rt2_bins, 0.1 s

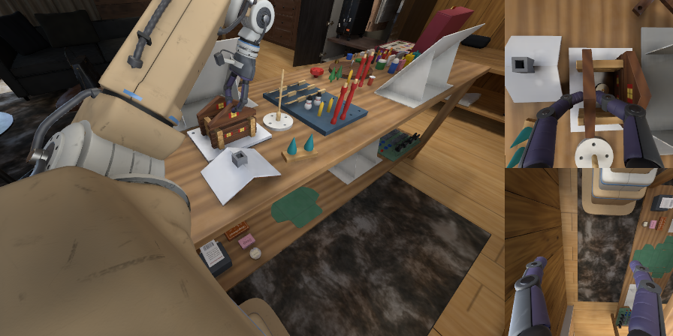R 367 -177 211, 0 0 -100, 0 100 0, 126, tips 0 -74 146, 0 74 147. L 358 567 140, -34 6 -94, 0 100 6, 11, tips 0 15 144, 0 -13 145. Base. Head 55 45. Camera 87 68 442, 40 58 -71, 82 -57 0

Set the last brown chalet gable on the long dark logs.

0 128 128 128 128 128 128 0 128 128 128 128 128 128 128 128 126 128 128 128 255 128 128 128 128 128 128 128 128 128 128 128
